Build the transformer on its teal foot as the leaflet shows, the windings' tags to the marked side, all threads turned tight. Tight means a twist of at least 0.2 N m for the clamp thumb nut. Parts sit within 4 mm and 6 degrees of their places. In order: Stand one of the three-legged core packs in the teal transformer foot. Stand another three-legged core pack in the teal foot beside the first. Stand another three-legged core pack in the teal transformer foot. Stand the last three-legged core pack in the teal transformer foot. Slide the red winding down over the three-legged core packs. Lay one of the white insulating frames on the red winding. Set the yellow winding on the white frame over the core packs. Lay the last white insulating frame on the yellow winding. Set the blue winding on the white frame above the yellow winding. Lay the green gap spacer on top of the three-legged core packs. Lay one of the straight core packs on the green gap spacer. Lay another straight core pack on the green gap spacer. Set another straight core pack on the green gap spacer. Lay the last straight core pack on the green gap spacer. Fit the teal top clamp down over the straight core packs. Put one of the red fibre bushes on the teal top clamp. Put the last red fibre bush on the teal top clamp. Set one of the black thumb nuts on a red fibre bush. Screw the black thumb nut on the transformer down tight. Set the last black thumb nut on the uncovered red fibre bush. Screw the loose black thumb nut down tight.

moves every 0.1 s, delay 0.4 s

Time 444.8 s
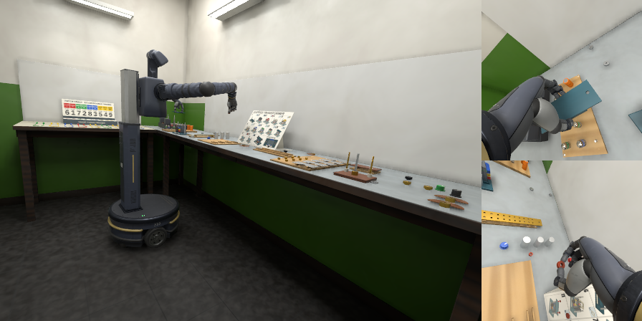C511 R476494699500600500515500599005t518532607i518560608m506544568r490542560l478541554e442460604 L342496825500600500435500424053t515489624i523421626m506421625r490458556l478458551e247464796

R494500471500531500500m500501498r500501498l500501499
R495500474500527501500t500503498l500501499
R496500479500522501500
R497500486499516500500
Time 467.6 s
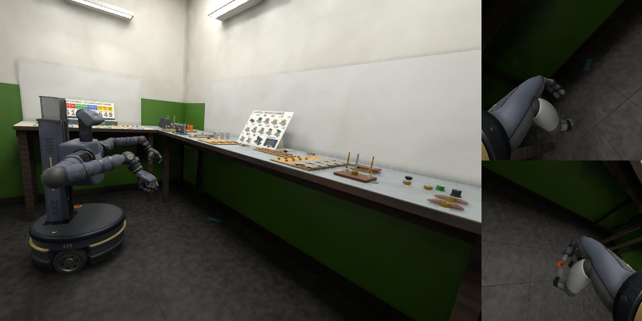C511 R379615548500600500598500518005t518531606i518559608m506544568r490541561l478540555e305580480 L317615735500600500410500456058t514490624i524417625m506417625r490460566l478461559e217579744

R500522500e499521500 L500521500e500521500
R500520500e500521500 L500520500e500521500
R500521500e500521500 L500521500e500521500
R500521500e500521500 L500521500e500521500
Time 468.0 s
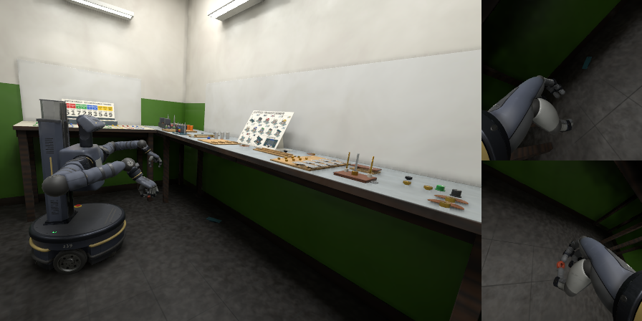C511 R379623548500600500598500518005t518531606i518559608m506544568r490541561l478540555e305589480 L317623735500600500410500456058t514490624i524417625m506417625r490460566l478461559e217589744

R500520500e500521500 L500520500e500521500
R500519500e500521500 L500520500e500521500
R500521500e500521500 L500521500e500521500
R500521500e499521500 L500521500e500521500
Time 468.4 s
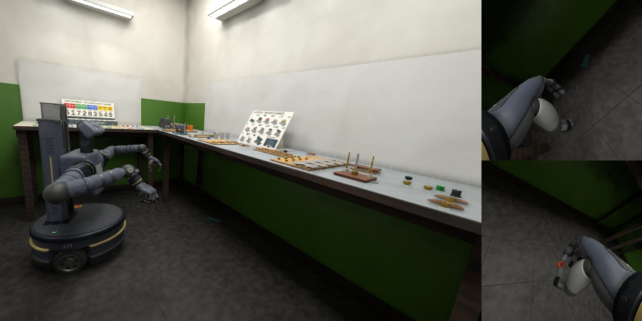C511 R379632548500600500598500518005t518531606i518559608m506544568r490541561l478540555e305598480 L317632735500600500410500456058t514490624i524417625m506417625r490460566l478461559e217598744

R499521500e499521500 L500521500e500521500
R499520500e500521500 L500520500e500521500
R500518500e500521500 L500517500e501521500
R500513500e501519500 L500513500e502520500
